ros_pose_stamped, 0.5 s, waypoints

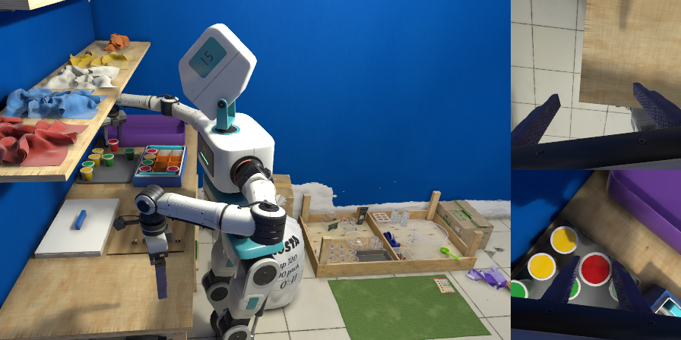R 437 -769 110, 8 -26 -96, -96 -28 0, 55. L 380 350 162, 0 0 -100, 0 -100 0, 128. Base. Camera 462 1201 956, -35 -81 -47, -93 37 5
right_pose: {position: {x: 0.4367, y: -0.7686, z: 0.1104}, orientation: {x: 0.793, y: -0.594, z: 0.111, w: 0.082}}
right_gripper: {position: 0.0550}
left_pose: {position: {x: 0.3799, y: 0.3496, z: 0.1617}, orientation: {x: 1.000, y: 0.001, z: 0.000, w: 0.000}}
left_gripper: {position: 0.1280}
base: {forward: 0.0000, left: 0.0000, turn_left: 0.000}

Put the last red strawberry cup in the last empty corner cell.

right_pose: {position: {x: 0.3767, y: -0.7473, z: 0.1429}, orientation: {x: 0.875, y: -0.463, z: 0.124, w: 0.065}}
right_gripper: {position: 0.0535}
left_pose: {position: {x: 0.3797, y: 0.3496, z: 0.1618}, orientation: {x: 1.000, y: 0.000, z: 0.000, w: 0.000}}
